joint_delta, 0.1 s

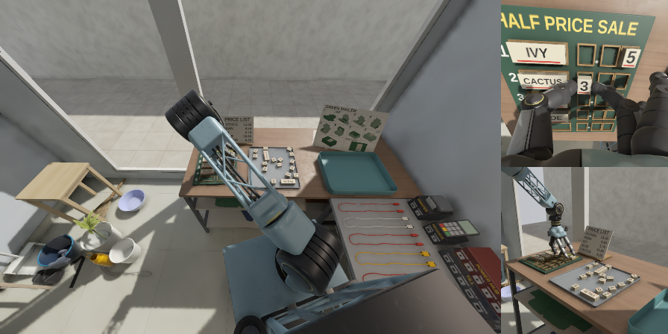R joints -32 60 -31 84 34 47 94, 811 158 55, -1 -4 -100, -25 -97 4, 23, tips 0 -25 175, 30 115 164, 0 22 178, -30 115 165. Torso joints 563. Camera 13 182 908, 60 -18 -78, -29 -96 0

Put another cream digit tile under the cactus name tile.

R501502501499500499499485t500502500i500500500m500497499r500504497
